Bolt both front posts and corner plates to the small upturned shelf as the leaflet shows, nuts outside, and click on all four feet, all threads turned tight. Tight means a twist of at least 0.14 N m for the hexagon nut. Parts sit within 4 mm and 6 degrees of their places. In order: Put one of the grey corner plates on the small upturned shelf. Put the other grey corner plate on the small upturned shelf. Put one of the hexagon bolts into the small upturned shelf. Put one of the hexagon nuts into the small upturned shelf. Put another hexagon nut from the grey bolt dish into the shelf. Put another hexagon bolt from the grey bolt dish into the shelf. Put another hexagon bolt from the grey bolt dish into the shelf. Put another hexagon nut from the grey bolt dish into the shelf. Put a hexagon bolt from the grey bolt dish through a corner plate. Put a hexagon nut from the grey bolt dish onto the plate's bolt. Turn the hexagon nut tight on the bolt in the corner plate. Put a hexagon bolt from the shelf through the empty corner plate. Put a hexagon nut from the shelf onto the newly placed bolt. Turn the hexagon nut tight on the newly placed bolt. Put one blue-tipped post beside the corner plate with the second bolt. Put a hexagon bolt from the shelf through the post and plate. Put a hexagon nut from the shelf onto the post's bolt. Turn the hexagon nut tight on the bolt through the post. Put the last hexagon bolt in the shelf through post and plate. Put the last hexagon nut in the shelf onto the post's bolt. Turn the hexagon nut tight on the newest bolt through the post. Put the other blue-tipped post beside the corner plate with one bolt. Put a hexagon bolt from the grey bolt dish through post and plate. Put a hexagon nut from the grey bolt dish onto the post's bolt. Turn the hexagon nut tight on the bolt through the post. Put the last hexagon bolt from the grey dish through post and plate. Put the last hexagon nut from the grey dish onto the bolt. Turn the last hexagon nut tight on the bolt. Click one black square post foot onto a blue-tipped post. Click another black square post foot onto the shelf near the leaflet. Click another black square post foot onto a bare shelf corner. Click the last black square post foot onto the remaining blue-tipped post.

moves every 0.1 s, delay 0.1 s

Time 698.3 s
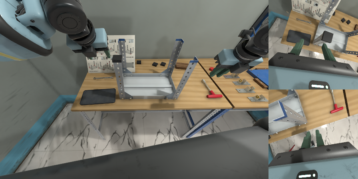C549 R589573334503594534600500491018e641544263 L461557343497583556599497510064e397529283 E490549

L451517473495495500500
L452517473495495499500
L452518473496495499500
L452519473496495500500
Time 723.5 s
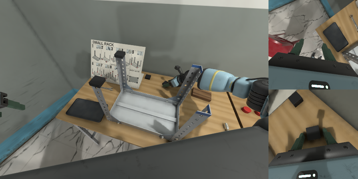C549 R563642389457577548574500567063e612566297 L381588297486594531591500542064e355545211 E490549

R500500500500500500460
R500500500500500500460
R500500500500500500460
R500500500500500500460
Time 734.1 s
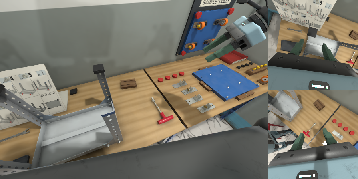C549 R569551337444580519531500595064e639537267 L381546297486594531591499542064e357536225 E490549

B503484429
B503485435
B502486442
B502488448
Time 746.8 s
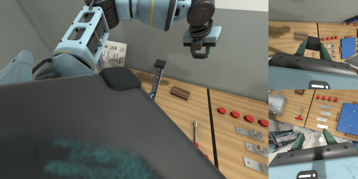C549 R626552208495580559600500508064e589537116 L577562354549584524576473441044e475518357 E557549

L472488466502466507500e522467479
L469491465502464508500
L467493463502463508500
L465496461502463508500
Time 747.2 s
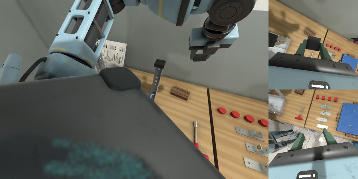C549 R626551208495580559600500508064e588537116 L565555340523586546597483483044e483505348 E557549

L463498461501463508500e526480474
L462500459501464508500e522482475
L462501458501465508500e521487477
L463504459501466508500e518491481
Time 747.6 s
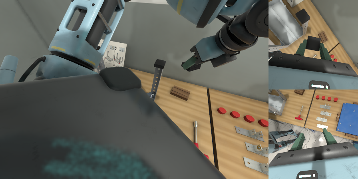C549 R626551208495580559600500508064e588537116 L550554323488585552593492535044e494496338 E557549

L465504461501468507500e513492484
L466506462501471506500e510493486
L467507462501472506500e508494487
L468506461500473506500e505493488
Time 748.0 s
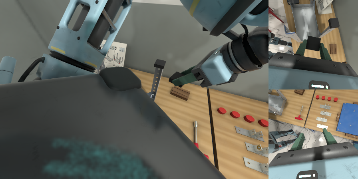C549 R626551208495581559600500508064e589537116 L534556307458581542568498573044e500493331 E557549

L471507463500475505500
L482504477500484503500
L493502491
L500501498498498501500
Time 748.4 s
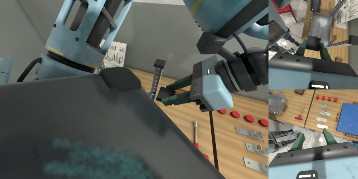C549 R626551208495580559600500508064e588537116 L523557293442577527541499591044e501490326 E557549

hold
hold
L490502504499500499500
L480504508499500498500
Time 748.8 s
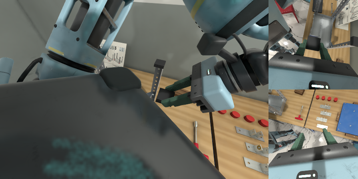C549 R626551208495580559600500508064e588537116 L523558293441577525540500592044e501490327 E557549

L476505511499500497500
L477504510
L480504509499500499500e480499511
L484506507499500499500
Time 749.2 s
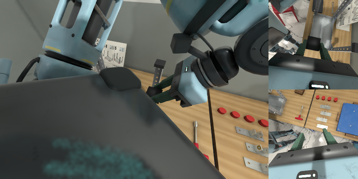C549 R626551208495580559600500508064e589537116 L514560296443579524540500592044e493490333 E557549

L490507504
L496508502
L500507500
L501507500
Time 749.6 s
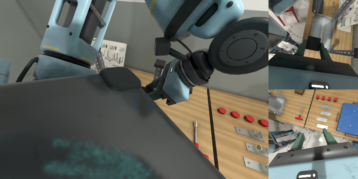C549 R626551208495580559600500508064e589537116 L509563299444580523540501592044e489491336 E557549

L501506500
L500506500
hold
hold
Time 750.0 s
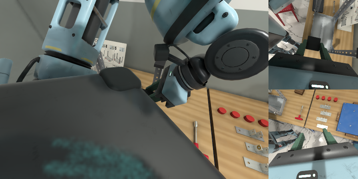C549 R626551208495580559600500508064e588537116 L509565299444580523540501592044e490492336 E557549

hold
L500503500
L500507500
L500509500
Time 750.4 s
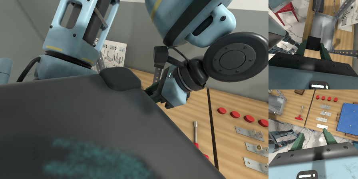C549 R626551208495580559600500508064e589537116 L509567299444580523540501592044e490493337 E557549

L500511500
L500514500
L500516500
L500517500
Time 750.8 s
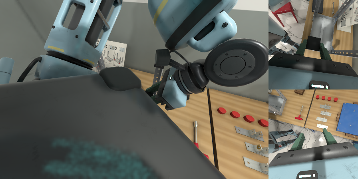C549 R626551208495580559600500508064e589537116 L510567299443578525540500592044e492493336 E557549

hold
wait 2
L500509500
L500505500
L500501499
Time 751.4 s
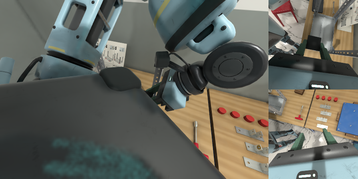C549 R626551208495580559600500508064e589537116 L510568299443578525540500592044e493494336 E557549

L500498499
hold
L500497499
hold
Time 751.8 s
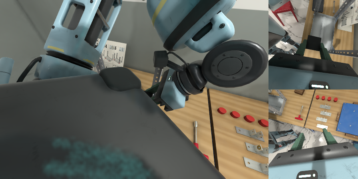C549 R626551208495580559600500508064e588537116 L509568298443579524540500592044e492494336 E557549

hold
L500497499499500499520
hold
hold
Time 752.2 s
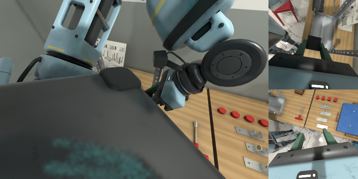C549 R626551208495580559600500508064e588537116 L509568298444579524540500592052e491493336 E557549

hold
L503497499e500496496
L506488498
L508483496
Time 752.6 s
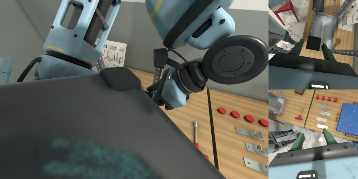C549 R626551208495580559600500508064e588537116 L510567298444580523540501592064e491493336 E557549

L508482496
L509481497
L510476496
L509471496501500500527e497489490
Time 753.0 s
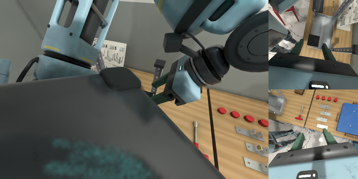C549 R626551208495580559600500508064e588537116 L513559297445580523540501592064e491490334 E557549

L504466498501500501500e492487490
L499462501e487488493
L496460503e485489495
L495469503
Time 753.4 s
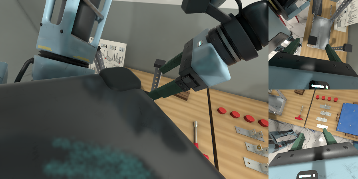C549 R626551208495580559600500508064e588537116 L515544296444579524540500592091e487485330 E557549

L497486501
L500498500
hold
hold
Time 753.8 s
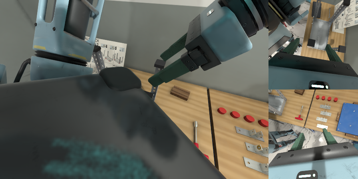C549 R626551208495580559600500508064e589537116 L514536296444580524540501592091e484483329 E557549

hold
hold
hold
hold
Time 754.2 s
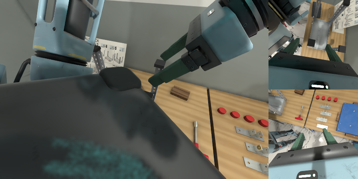C549 R626551208495580559600500508064e589537116 L514536296444579524540500592091e484483329 E557549

hold
hold
hold
hold
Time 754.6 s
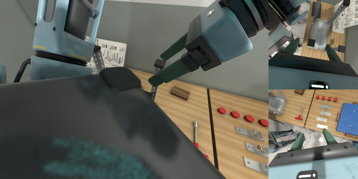C549 R626551208495580559600500508064e589537116 L514536296444579524540500592091e484483329 E557549

done
